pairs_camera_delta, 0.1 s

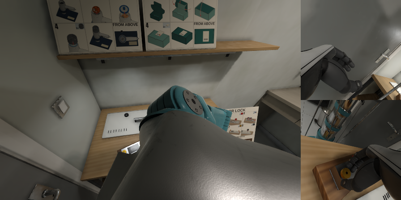R 80 240 711, -1 76 66, -57 53 -62, 29, tips 14 25 124, 24 70 126, 6 68 125. L -158 669 150, -10 -50 86, 99 -6 8, 38, tips 15 -20 124, 21 -74 125, 4 -74 125. Base. Head -76 40. Camera 1557, 0 -76 -65

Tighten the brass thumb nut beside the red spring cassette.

R: position x=-1 y=+1 z=-1 rotation rx=-0.5 ry=-21.7 rz=-19.2 grip=+1 thumb thumb_x=+0 thumb_y=-1 thumb_z=+0 index index_x=+0 index_y=+0 index_z=+0 middle middle_x=+0 middle_y=+1 middle_z=+1 | L: position x=+0 y=+0 z=+0 grip=+1 thumb thumb_x=+0 thumb_y=+1 thumb_z=+0 index index_x=+0 index_y=+0 index_z=+0 middle middle_x=+0 middle_y=+0 middle_z=+0 | base forward=+0 left=+0 turn_left=+0.0
